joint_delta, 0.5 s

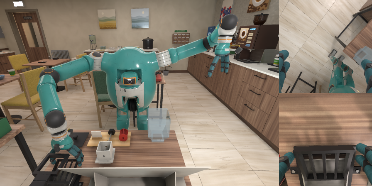R joints 82 54 -86 74 89 -68 -53, 555 -269 52, 4 -1 -100, -2 100 -1, 112, tips 0 -66 145, 12 63 146, -12 63 147. L joints 107 120 -74 108 -66 109 -39, 282 494 404, 0 0 -100, 58 -82 0, 126, tips 0 75 145, 12 -74 147, -12 -74 147. Torso joints 476. Base. Camera 999 91 601, -91 -3 -41, -2 100 -2

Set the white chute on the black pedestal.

R493542493612450523601501t500501500i500501500m500501500 L500500499499500500499500 B500500500
